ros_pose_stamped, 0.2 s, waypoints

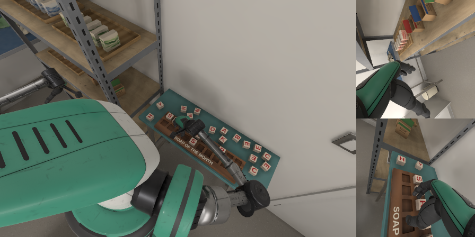R 388 -85 71, -1 1 -100, 70 71 0, 52, tips 15 13 125, 24 80 126, 7 80 126, -10 41 64, -22 40 58. L 266 546 220, -43 58 -69, -90 -35 27, 96, tips 15 12 123, 21 -106 124, 4 -106 125, -13 -107 122, -28 -104 102. Base. Camera -18 -186 879, 50 14 -85, 35 -94 5
right_pose: {position: {x: 0.3883, y: -0.0851, z: 0.0707}, orientation: {x: -0.378, y: -0.926, z: -0.005, w: 0.007}}
right_gripper: {position: 0.0520}
right_thumb: {thumb_x: 0.0150, thumb_y: 0.0132, thumb_z: 0.1248}
right_index: {index_x: 0.0236, index_y: 0.0803, index_z: 0.1259}
right_middle: {middle_x: 0.0068, middle_y: 0.0800, middle_z: 0.1255}
right_ring: {ring_x: -0.0103, ring_y: 0.0409, ring_z: 0.0644}
right_little: {little_x: -0.0219, little_y: 0.0398, little_z: 0.0581}
left_pose: {position: {x: 0.2658, y: 0.5458, z: 0.2199}, orientation: {x: -0.730, y: 0.561, z: 0.376, w: 0.105}}
left_gripper: {position: 0.0960}
left_thumb: {thumb_x: 0.0151, thumb_y: 0.0120, thumb_z: 0.1231}
left_index: {index_x: 0.0211, index_y: -0.1057, index_z: 0.1242}
left_middle: {middle_x: 0.0040, middle_y: -0.1062, middle_z: 0.1253}
left_ring: {ring_x: -0.0125, ring_y: -0.1069, ring_z: 0.1215}
left_little: {little_x: -0.0281, little_y: -0.1044, little_z: 0.1022}
base: {forward: 0.0000, left: 0.0000, turn_left: 0.000}

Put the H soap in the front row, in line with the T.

right_pose: {position: {x: 0.3997, y: -0.0354, z: 0.0702}, orientation: {x: -0.498, y: -0.867, z: -0.008, w: 0.008}}
right_gripper: {position: 0.0526}
right_thumb: {thumb_x: 0.0152, thumb_y: 0.0125, thumb_z: 0.1248}
right_index: {index_x: 0.0241, index_y: 0.0801, index_z: 0.1259}
right_middle: {middle_x: 0.0067, middle_y: 0.0793, middle_z: 0.1255}
right_ring: {ring_x: -0.0103, ring_y: 0.0409, ring_z: 0.0656}
right_little: {little_x: -0.0210, little_y: 0.0399, little_z: 0.0588}
left_pose: {position: {x: 0.2657, y: 0.5459, z: 0.2199}, orientation: {x: -0.730, y: 0.561, z: 0.376, w: 0.104}}
